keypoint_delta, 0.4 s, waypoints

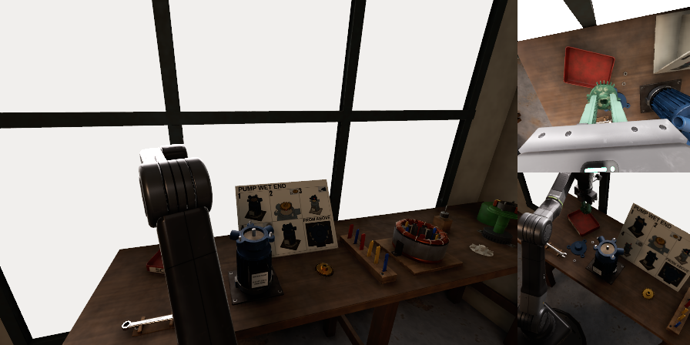R -267 382 667, 1 100 0, 99 -1 15, 22. Base. Camera 1350, 0 30 95, 100 0 0

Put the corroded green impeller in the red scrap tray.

R439615520521499505477500497 B500500500
